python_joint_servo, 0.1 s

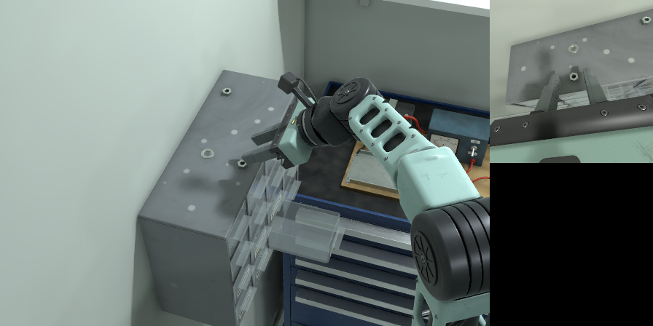R joints 69 -4 12 114 58 52 93, 591 -408 1504, 79 0 -61, 0 -100 0, 37. Torso joints 918. Camera 266 404 2393, 27 -63 -73, -94 -34 -5
arm.servo_j([1.200, -0.062, 0.213, 1.982, 1.016, 0.904, 1.620])
arm.gripper.move(0.037)
torso.move(0.918)

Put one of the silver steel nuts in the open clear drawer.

arm.servo_j([1.182, -0.006, 0.223, 1.975, 1.035, 0.894, 1.558])
